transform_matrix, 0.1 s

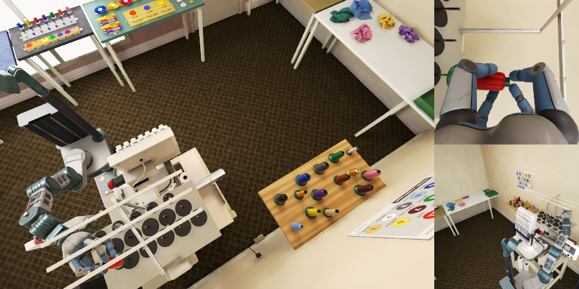R 797 190 492, 84 54 -5, 41 -57 71, 39, tips 0 -38 157, 20 0 151, 0 20 151, -37 0 157. Base. Camera 896 582 1338, -32 19 -93, 50 87 1
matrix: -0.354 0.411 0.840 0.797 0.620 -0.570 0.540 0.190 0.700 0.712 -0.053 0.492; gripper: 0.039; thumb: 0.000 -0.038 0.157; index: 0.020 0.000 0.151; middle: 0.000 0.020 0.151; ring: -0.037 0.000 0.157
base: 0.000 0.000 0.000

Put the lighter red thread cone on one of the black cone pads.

matrix: -0.354 0.410 0.841 0.800 0.620 -0.570 0.539 0.193 0.700 0.712 -0.053 0.491; gripper: 0.024; thumb: 0.000 -0.028 0.154; index: 0.019 -0.002 0.150; ring: -0.018 -0.005 0.150
